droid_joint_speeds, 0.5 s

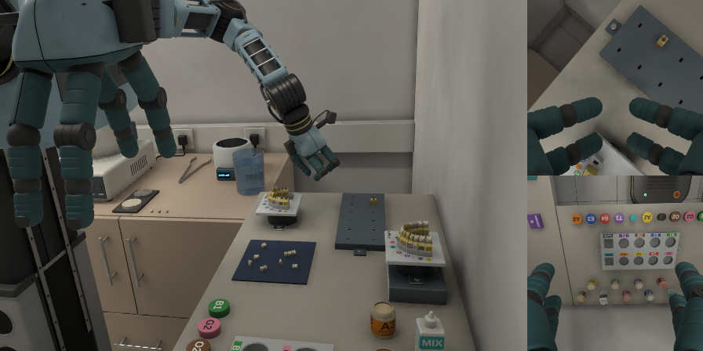R joints 19 107 -1 124 -66 96 123, 341 -359 375, 0 0 -100, 0 100 0, 112, tips 19 -66 131, 19 66 131, -19 66 131, -19 -66 131. L joints 80 75 -115 121 -135 67 13, 409 356 88, 27 26 -93, 65 -76 -2, 20, tips 19 19 109, 19 -18 109, -19 -19 109, -19 18 109. Torso joints 832. Base. Camera 541 -655 489, -24 90 -36, 97 23 -8

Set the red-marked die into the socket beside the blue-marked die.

[0.00, 0.00, 0.00, 0.00, 0.00, 0.00, 0.00, 0.00, 0.000, 0.000, 0.000, 0.000, 0.000, 0.000, 0.000, 0.000, 0.000, 0.000, 0.000, 0.000, -0.04, -0.38, 0.19, -0.61, 0.37, 0.16, 0.38, 0.82, 0.000, 0.000, 0.000, 0.000, 0.000, 0.000, 0.000, 0.000, 0.000, 0.000, 0.000, 0.000, 0.000, 0.000, 0.000, 0.000]
